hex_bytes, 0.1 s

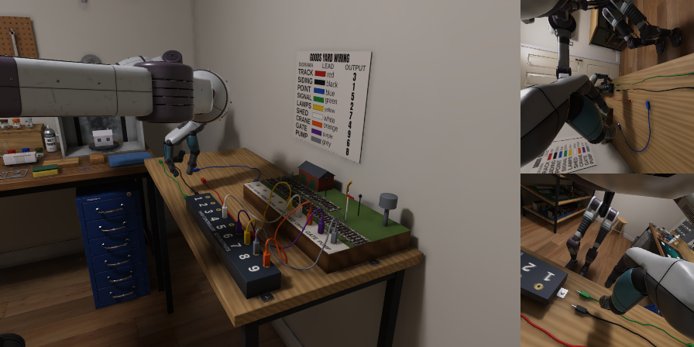R -247 358 1048, 1 100 -7, -91 -2 -42, 10, tips 22 37 153, 23 80 155, 9 54 92. L -269 225 1362, 64 74 -19, 28 1 96, 17, tips 22 -31 153, 23 -84 155, 9 -54 93. Base. Camera 445, 0 33 94, 100 -1 0

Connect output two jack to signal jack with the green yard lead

800800800800800800EAF800800800800800800800800800800800800800800800DAC800800800800800800800800800800800800
